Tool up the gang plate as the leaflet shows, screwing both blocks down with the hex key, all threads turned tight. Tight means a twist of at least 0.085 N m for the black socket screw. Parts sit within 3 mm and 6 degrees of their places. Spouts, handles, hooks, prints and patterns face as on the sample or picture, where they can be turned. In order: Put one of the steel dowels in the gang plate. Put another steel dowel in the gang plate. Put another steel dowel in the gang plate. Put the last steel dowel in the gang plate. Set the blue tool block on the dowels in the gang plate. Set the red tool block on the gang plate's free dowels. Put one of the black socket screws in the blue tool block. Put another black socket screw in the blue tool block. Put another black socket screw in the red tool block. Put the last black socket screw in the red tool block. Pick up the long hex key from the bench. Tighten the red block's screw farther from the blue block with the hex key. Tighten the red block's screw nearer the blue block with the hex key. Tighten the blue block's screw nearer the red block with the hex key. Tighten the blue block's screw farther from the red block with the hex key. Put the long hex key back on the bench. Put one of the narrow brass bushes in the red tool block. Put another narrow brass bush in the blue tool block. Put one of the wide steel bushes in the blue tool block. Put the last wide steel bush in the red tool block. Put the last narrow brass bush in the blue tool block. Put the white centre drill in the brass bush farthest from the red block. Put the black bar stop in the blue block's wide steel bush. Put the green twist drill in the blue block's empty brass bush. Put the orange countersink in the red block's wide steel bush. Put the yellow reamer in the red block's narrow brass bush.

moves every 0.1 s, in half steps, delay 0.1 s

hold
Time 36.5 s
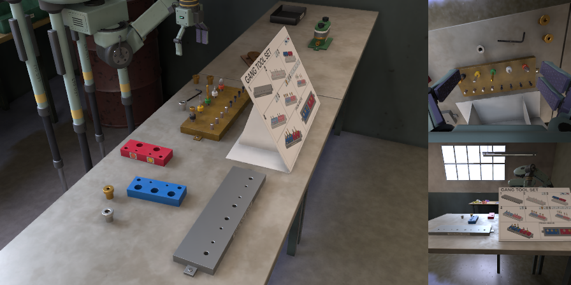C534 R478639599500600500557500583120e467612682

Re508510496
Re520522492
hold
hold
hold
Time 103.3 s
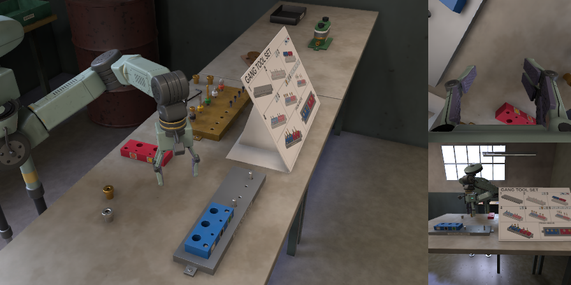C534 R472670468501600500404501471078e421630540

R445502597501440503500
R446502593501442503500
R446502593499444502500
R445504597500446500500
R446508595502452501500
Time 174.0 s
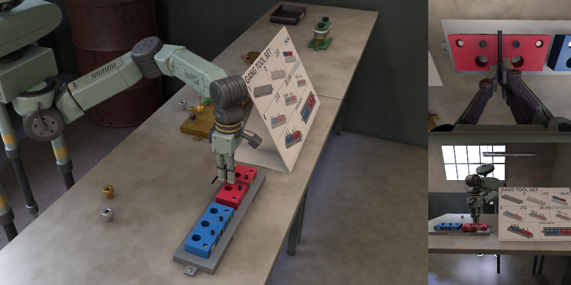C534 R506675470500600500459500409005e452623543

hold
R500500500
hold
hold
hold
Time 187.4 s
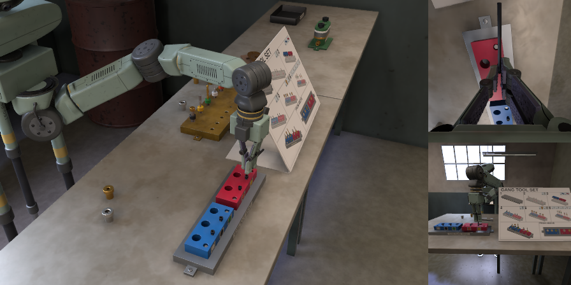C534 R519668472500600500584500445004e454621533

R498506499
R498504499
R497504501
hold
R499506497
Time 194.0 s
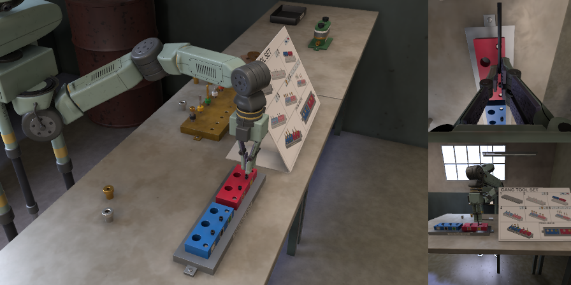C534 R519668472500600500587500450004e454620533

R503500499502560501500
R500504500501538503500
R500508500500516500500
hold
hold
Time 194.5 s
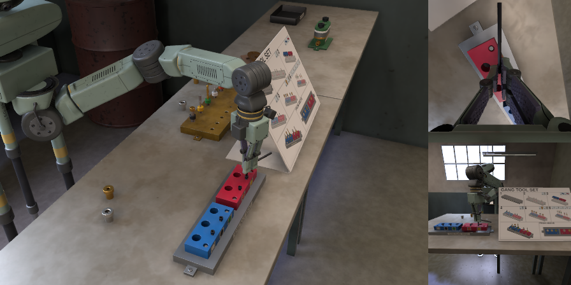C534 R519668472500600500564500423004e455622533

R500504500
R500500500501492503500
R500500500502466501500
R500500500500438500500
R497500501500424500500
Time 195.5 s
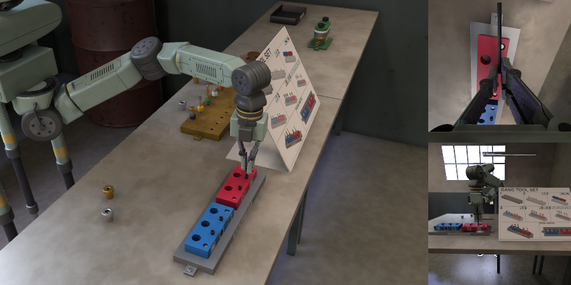C534 R518668472500600500596500471004e454620533

hold
R501504498
R501500498500508500500
R503500499500538500500
R503500499500572500500
R503500499500588500500
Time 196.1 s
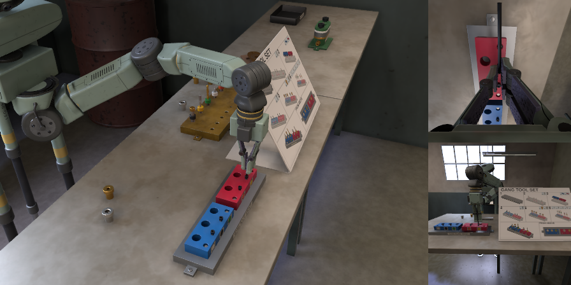C534 R519668472500600501589500454004e454620533

R503500499500586500500
R502504501500554500500
R500508500500520500500
hold
R502508501
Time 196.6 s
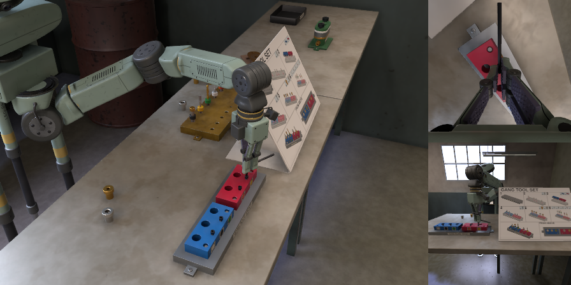C534 R519668471500600500556500417004e455622533

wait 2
R500504500500498500500
R500500500500494500500
R500500500500470500500
R499500502500444500500
R497500501500432500500
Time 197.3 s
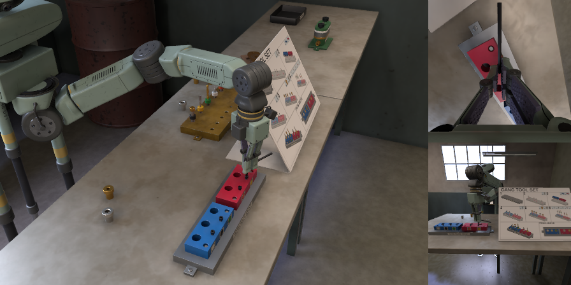C534 R519668471500600500567500426004e455622533

R498500499500430500500
R498500499500430500500
R498500499500436500500
R498504499500460500500
R501506498
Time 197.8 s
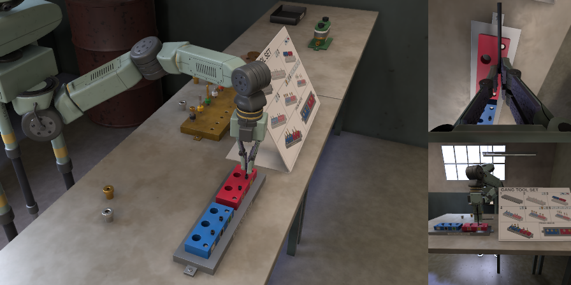C534 R518668472500600500598500479004e453619533

R501508498500498500500
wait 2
R501504498
R501500498500506500500
R501500498500534500500
R503500499500562500500
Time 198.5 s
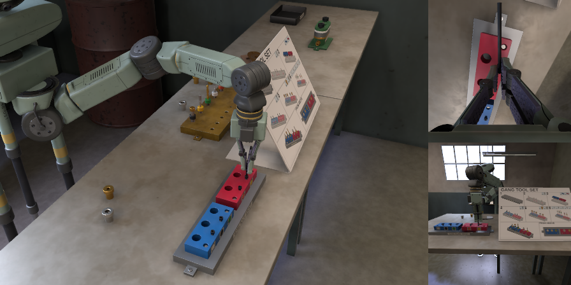C534 R518668472500600501597500477004e453619533

R502500501499576502500
R502500501499580502500
R502500501500580500500
R503500499500572500500
R500504500500546500500
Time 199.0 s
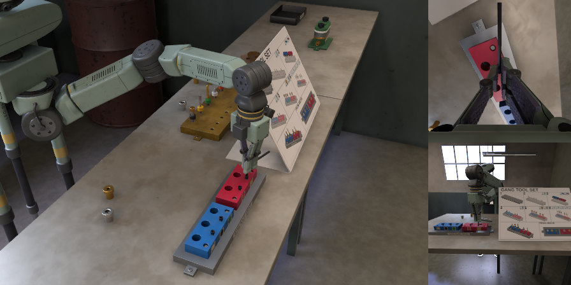C534 R519667472500600500565501424004e454622533

R500508500
hold
hold
R502504501
R500500500500494500500
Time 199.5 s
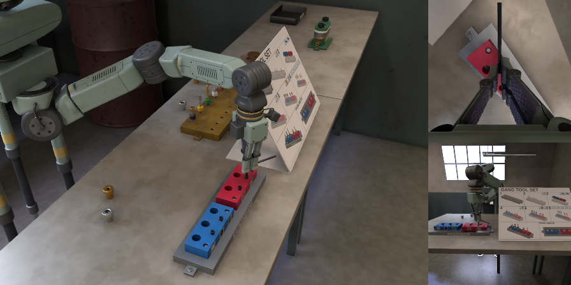C534 R519668471500600500548500412004e455623533

R500500500500464500500
R499500502500430500500
R497500501500414500500
R497500501500414500500
R498500499500414500500
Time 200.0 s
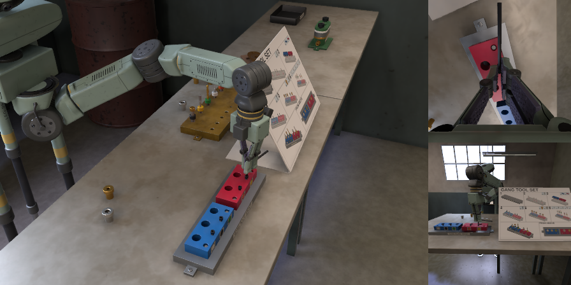C534 R519668472500600500584500446004e454620533

R498500499500420500500
R498504499500448500500
R501506498500478500500
R501508498
hold
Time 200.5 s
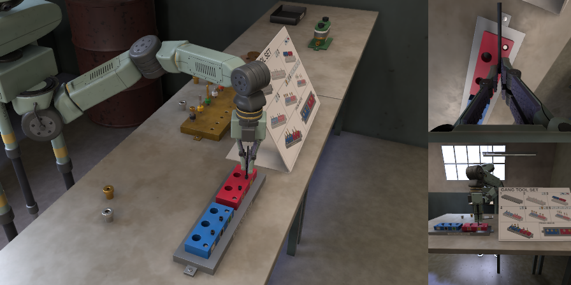C534 R518668472500600500599500490004e453618533

hold
R501504498
R501500498500508500500
R501500498500540500500
R503500499500576500500
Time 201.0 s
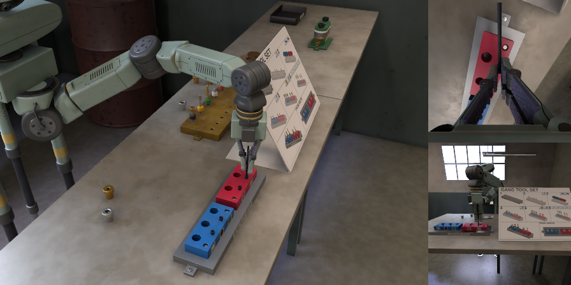C534 R518668472500600501599500486004e453618533

R502500501499596502500
R502500501499598502500
R502500501500596500500
R503500499500588500500
R502504501500556500500
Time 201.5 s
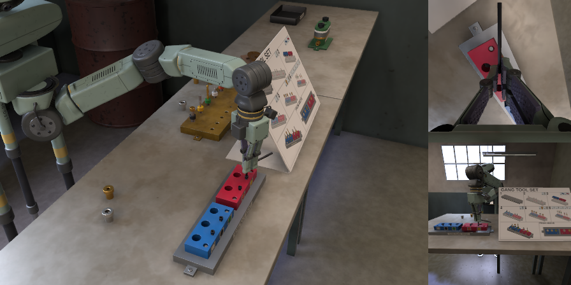C534 R519667471500600500548500413004e455622533

R502508501500522500500
hold
hold
R502504501
R500500500500492500500
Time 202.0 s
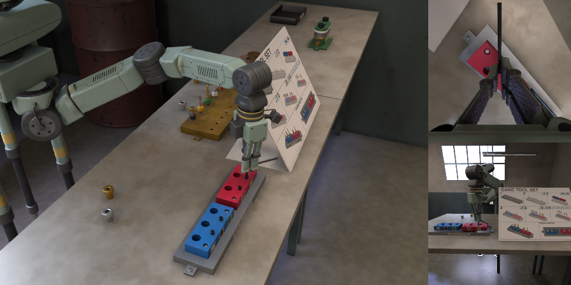C534 R519668471500600500539500408004e455623533

R499500502500466500500
R499500502501438498500
R499498502501424498500
R499500502500422500500
R497500501500422500500
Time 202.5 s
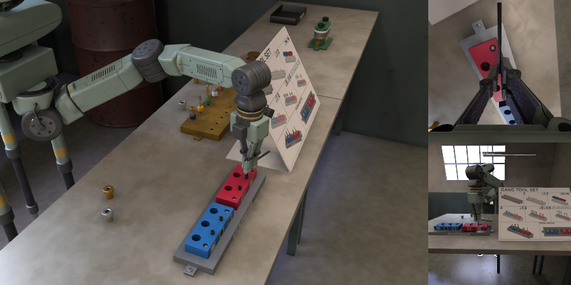C534 R519667472500600500575500434004e454621533

R498500499500422500500
R498500499500422500500
R498500499500428500500
R498504499500454500500
R500506500
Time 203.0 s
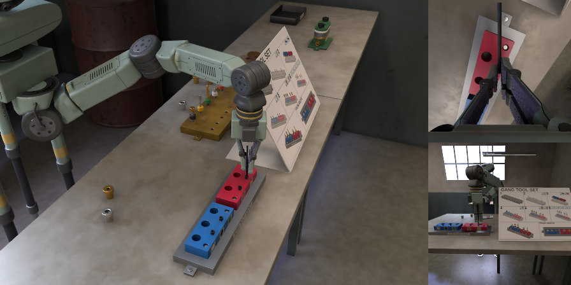C534 R518668472500600500600500496004e453618533

R500508500
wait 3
R501506498
hold
hold
R498506499
R499504502
R502504501
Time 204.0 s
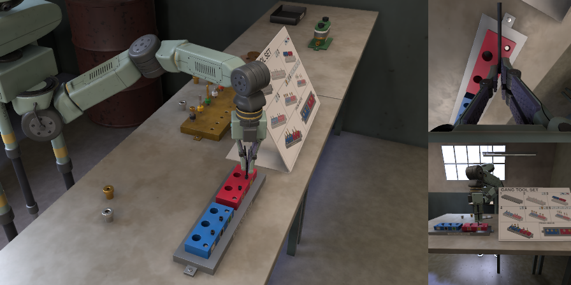C534 R518668472500600500600500500004e453618533

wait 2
R503506499
hold
R501506496
hold
R501504496
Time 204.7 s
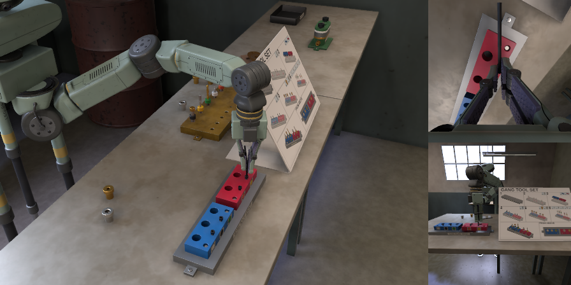C534 R518668472500600500600500500004e453618532

R499504497
R497504497
hold
R497506497
R496506499
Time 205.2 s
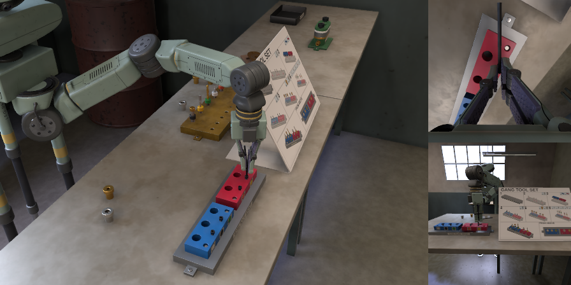C534 R518668472500600501600500500004e453618533

R496504500
hold
R497506501
R497506503
R499506504
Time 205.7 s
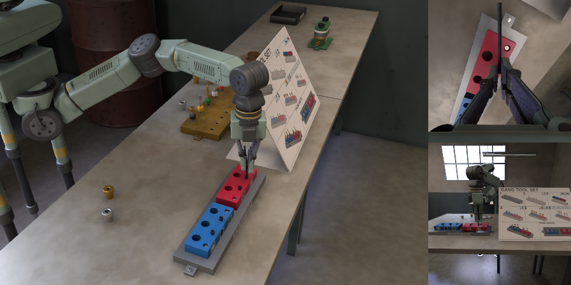C534 R518668472501600500600499500004e452617533

R500504504
hold
R503506503
hold
R505506504
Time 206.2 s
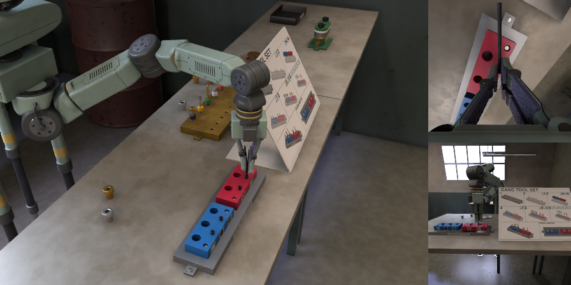C534 R518668472500600500600500499004e453618533

R506506502
R506506500
hold
R507506498
hold
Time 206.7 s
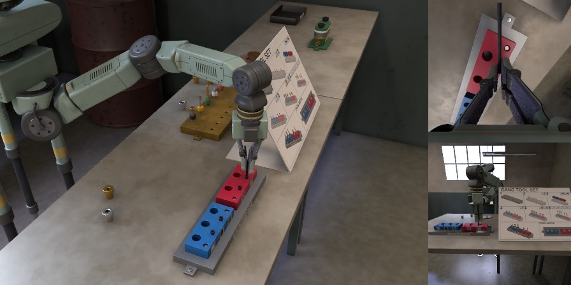C534 R518668472499600500600501499004e453618532

R503504497
hold
R501506498
R499506497
R498504499
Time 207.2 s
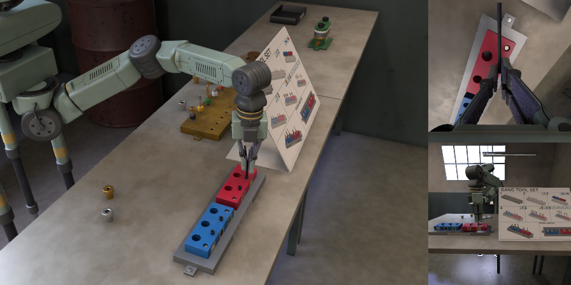C534 R518668472500600501600500500004e453618532

R498504499
R497506501
hold
R498504499
R496504499
R494506498
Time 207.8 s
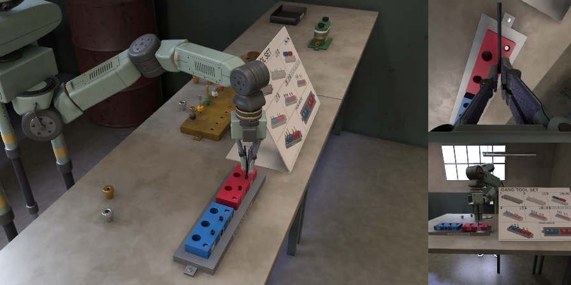C534 R518668472501600500600499500004e452618533

R492506499
hold
R493504502
R496504500
R498506499499502502500
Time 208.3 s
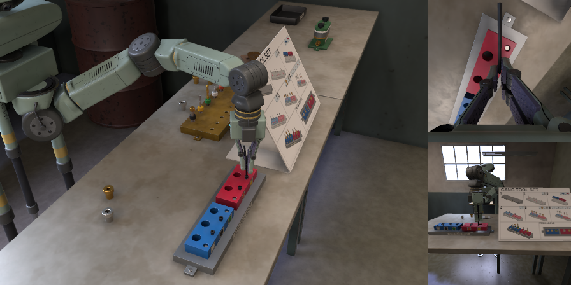C534 R518668472502600500600498500004e452617534

R500504500
R503500499
R504498500
R503500499
R502504501501500498500
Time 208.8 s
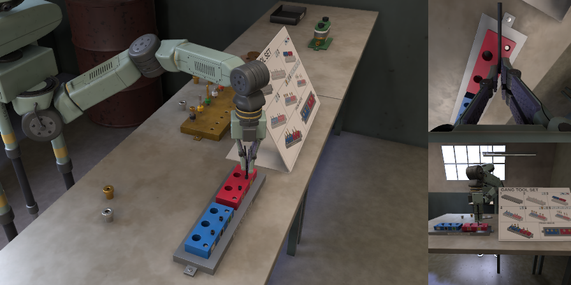C534 R518667472500600500600500499004e452618533

hold
hold
R502506501
R499506502
R499506504
R500506504
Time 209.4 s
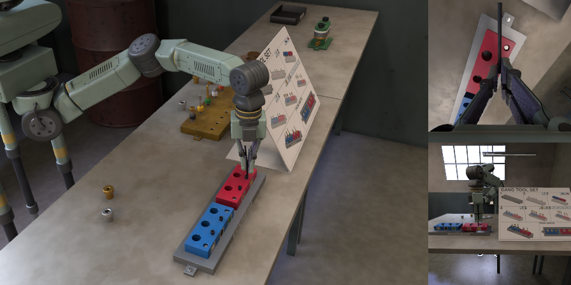C534 R518667472501600500600499499004e452617533

R500506506
R499504508
R498506510
R501506509
R503506510
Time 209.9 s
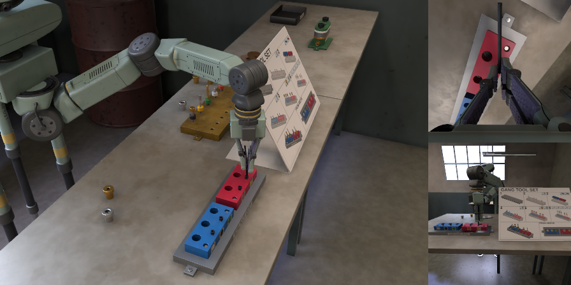C534 R518667472502600499600498499004e452617535

R505504510
R504506512
R504506512
R501504503500500500500
R502500494
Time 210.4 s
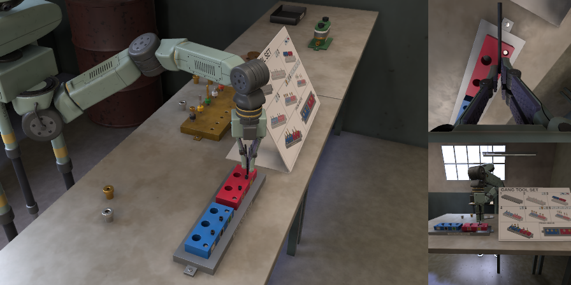C534 R519668474501600500600499500004e452618535

R500494494
R500494496
hold
hold
hold
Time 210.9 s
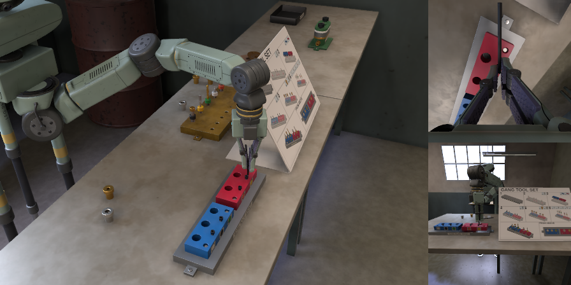C534 R519667473501600499600499499004e452617534

hold
R500502500
R500504500e506512502
hold
hold
hold
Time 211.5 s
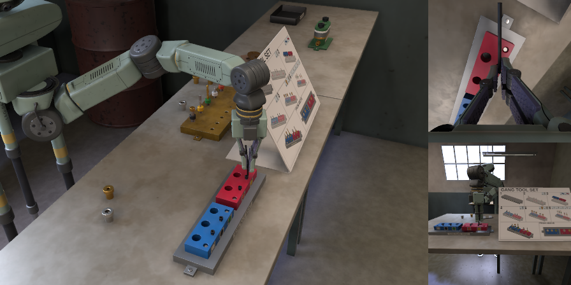C534 R519667473501600499600499499004e453619534

hold
R502500501501506503500
R502500501501534503500
R502500501500566500500
R502500501500582500500
R502500501500578500500
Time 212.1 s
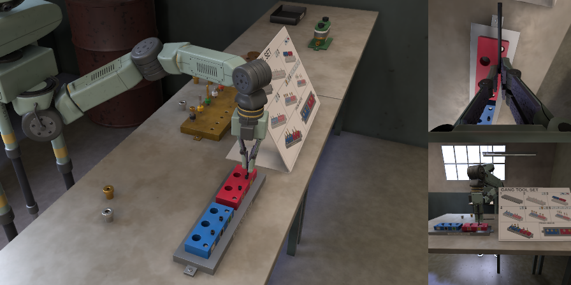C534 R519667473500600499592500461004e454621534

R501504498500550500500
R500506500501518498500
hold
R500508500500500500500
hold
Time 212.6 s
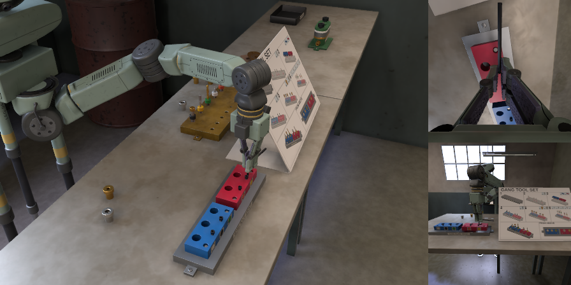C534 R519667473501600499580499441004e454622534

hold
R500504500
R500500500501496503500
R500500500499478502500
R500500500500462500500
R498502499500470500500
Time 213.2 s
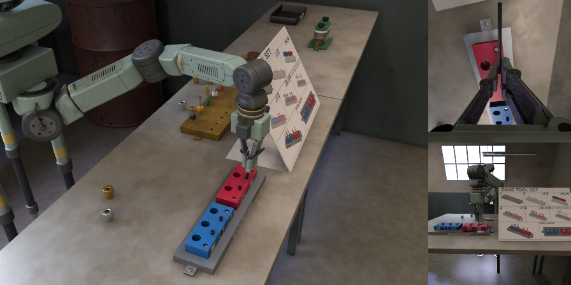C534 R519667473500600499586500449004e454622534

R498506499
R500506500500498500500
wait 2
R500502500
R500500500500506500500
R500500500500532500500
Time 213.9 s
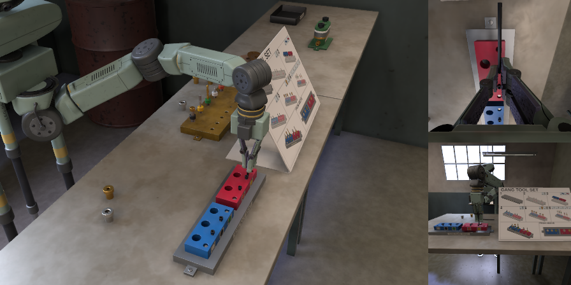C534 R519667473500600499590500457004e454621534

R502500501500556500500
R502502501500544500500
R501506498500516500500
hold
hold
